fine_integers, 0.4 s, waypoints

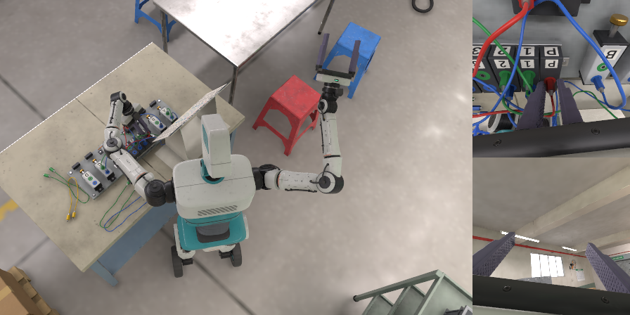R 382 -535 862, 74 -25 62, -13 -96 -23, 128. L 515 265 86, -35 -41 -84, 75 -66 0, 22. Base. Camera -562 187 1995, 41 -18 -90, -19 -98 10
38220,-53524,86154,12829,-4228,28111,12800,51450,26472,8581,25540,11587,-7500,2195,0,0,0

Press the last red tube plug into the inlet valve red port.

38216,-53451,86155,12840,-4232,28099,12800,51706,27257,10150,25441,11585,-7681,2216,-4,1,1
